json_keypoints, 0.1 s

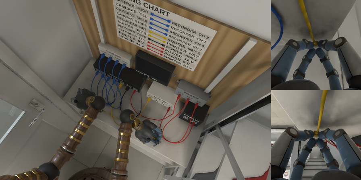R 622 -204 39, 2 -69 -72, 73 -49 48, 11, tips 0 -20 178, 19 4 178, 1 11 174, -11 -1 174. L 616 361 39, 4 70 -72, -73 -47 -49, 11, tips 0 20 178, 17 -4 178, 1 -11 174, -10 1 174. Base. Camera 409 -166 1264, 33 17 -93, 48 -88 0
{"right": {"points": [619.1, -121.2, 126.3, 610.3, -196.3, 31.7, 632.9, -211.5, 46.9], "thumb": [0.0, -19.5, 177.6], "index": [18.5, 3.6, 177.6], "middle": [1.3, 11.3, 173.8], "ring": [-10.6, -1.3, 173.8]}, "left": {"points": [611.5, 277.6, 125.1, 604.7, 353.7, 31.2, 627.4, 368.4, 46.6], "thumb": [0.0, 19.8, 177.6], "index": [17.4, -3.8, 178.0], "middle": [1.2, -10.9, 173.8], "ring": [-10.3, 1.5, 173.7]}, "base": [0.0, 0.0, 0.000]}

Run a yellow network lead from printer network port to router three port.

{"right": {"points": [618.8, -120.2, 136.4, 609.5, -195.3, 42.0, 632.7, -210.8, 57.4], "thumb": [0.0, -16.8, 176.4], "index": [14.3, -3.9, 175.4], "middle": [0.4, 15.3, 176.2], "ring": [-14.7, 0.3, 176.1]}, "left": {"points": [612.2, 276.5, 135.1, 609.2, 355.4, 44.1, 623.8, 364.8, 54.0], "thumb": [0.0, 16.7, 176.6], "index": [12.2, 3.8, 175.9], "middle": [0.3, -15.2, 176.1], "ring": [-14.7, -0.2, 176.0]}, "base": [-0.2, 0.0, 0.000]}
